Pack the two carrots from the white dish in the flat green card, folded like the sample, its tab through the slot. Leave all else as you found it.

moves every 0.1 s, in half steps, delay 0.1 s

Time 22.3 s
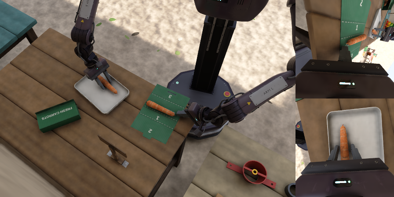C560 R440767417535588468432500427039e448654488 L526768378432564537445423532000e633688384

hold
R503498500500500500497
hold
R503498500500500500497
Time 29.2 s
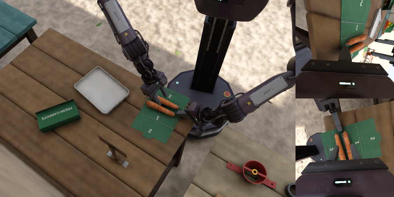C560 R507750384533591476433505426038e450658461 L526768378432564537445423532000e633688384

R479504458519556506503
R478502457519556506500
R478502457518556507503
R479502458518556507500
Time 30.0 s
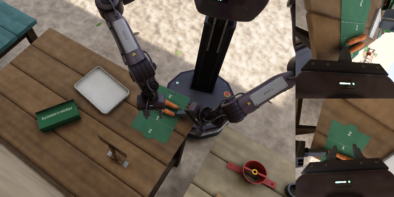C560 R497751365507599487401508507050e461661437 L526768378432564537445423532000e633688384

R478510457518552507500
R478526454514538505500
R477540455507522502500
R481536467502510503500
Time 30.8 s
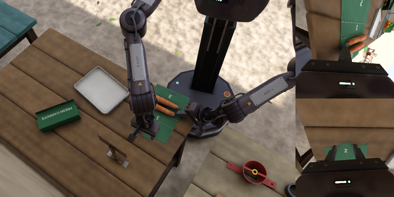C560 R489761349500600500412500548053e482665418 L526768378432563537445423532000e633688384

hold
R501510504
R499524506499502498500
R499536506
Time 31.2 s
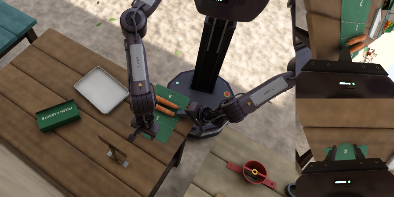C560 R489763349500600500412500548053e482665418 L526768378432563537445423532000e633688384

R500538503
R500528503
R502516503500500500500
hold
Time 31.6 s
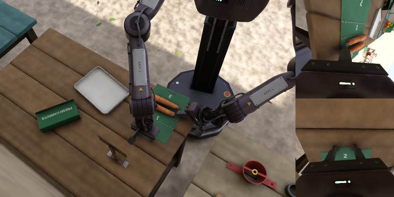C560 R489769349500600500412500548053e485669417 L526768378432563537445423532000e633688384

R502506503500500500497
hold
R502506503499500498497
hold
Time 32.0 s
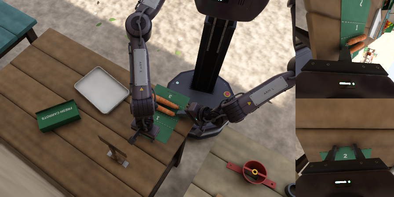C560 R489769349500600500412500548050e486669417 L526768378432563537445423532000e633688384

R502506503500500500497
hold
R502506503499500498497
hold
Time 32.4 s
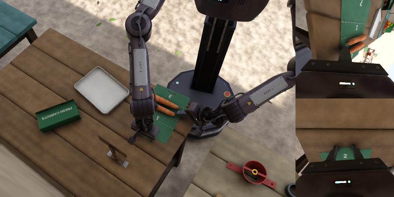C560 R488769349500600500413500548044e486669417 L526768378432563537445423532000e633688384

R502506503500500500497
hold
R502506503499500498497
hold
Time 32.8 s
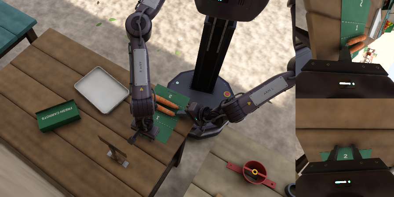C560 R488769349500600500412500548042e486669417 L526768378432563537445423532000e633688384

R502506503500500500497
hold
R502506503499500498497
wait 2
R504496505
R504484505
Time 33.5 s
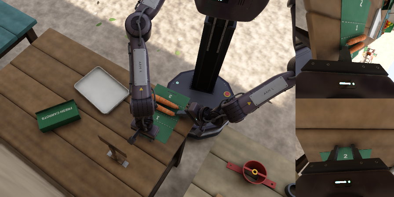C560 R488769349500600500412500548041e486669417 L526768378432563537445423532000e633688384

R505468506
R507458510
R508458511
R509460513502500499500
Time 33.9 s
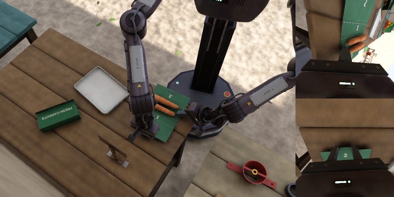C560 R489764350500600499413500548042e481667419 L526768378432563537445423532000e633688384

R511454519
R515450524
R518448531e473472517
R522448536e473462517
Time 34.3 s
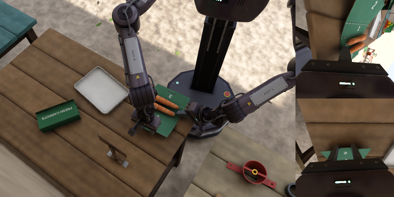C560 R490754353500600499413500549042e475662422 L526768378432563537445423532000e633688384

R525452544e475458516
R527458547500500500500e476456515
R528466549495500504500e475454521
R530472550492500506500e475460526 Le493500500
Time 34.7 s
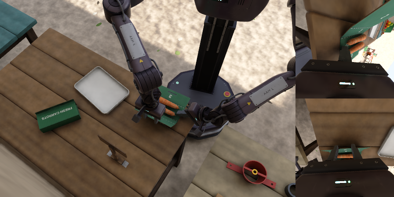C560 R495744361500600498413501549042e468653427 L526768378432563537445423532000e633688384

R530478555488500507500e474476529
R530486555484500509500e476490528
R529494553483500510500
R528502551481500511500
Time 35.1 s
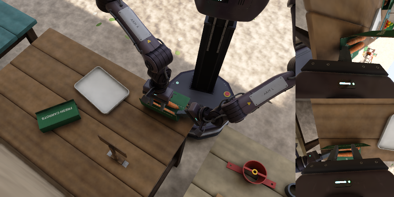C560 R502738373494599488413500549042e461646435 L526768378432563537445423532000e633688384

R528512551481500511500
R528522551483500510500
R526532548484500509500
R523542545484500509500
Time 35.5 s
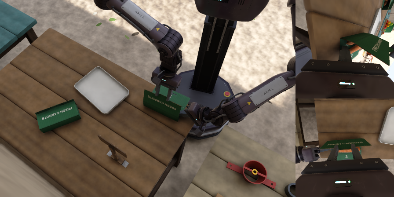C560 R508739384486595473413501549042e459648438 L526768378432563537445423532000e633688383

R518548539484500509500
R517554533484500509500
R513556528483500510500
R509556523480500510500
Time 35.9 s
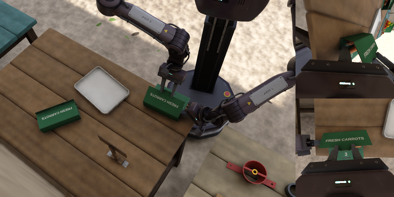C560 R513748393479590462412500548042e461655436 L526768378432563537445423532000e633688384

R506546515482502509500
R502532509486502508500
R501518504
R498506501498500501500
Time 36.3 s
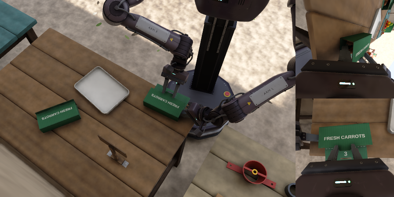C560 R515757396473583450412500548042e465664433 L526768378432563537445423532000e633688384

R498502501
hold
hold
R497504500 L510498500
L518486497
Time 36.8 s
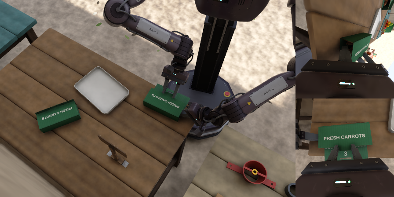C560 R515758397473582450412500548041e466665433 L526768378432563537445423532000e633688384

L532468493
L542452494
L539460496
R503500500 L526474498500500500540
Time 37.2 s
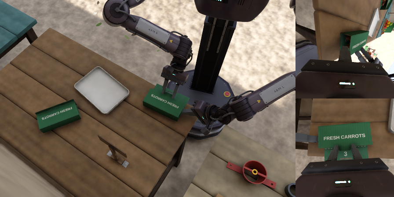C560 R514759396473582450412500548041e465664433 L533760376433564537444423532000e640685382

L511486502500500500540
L504496502500500500540
L500500500500500500540
L500500500500500500538
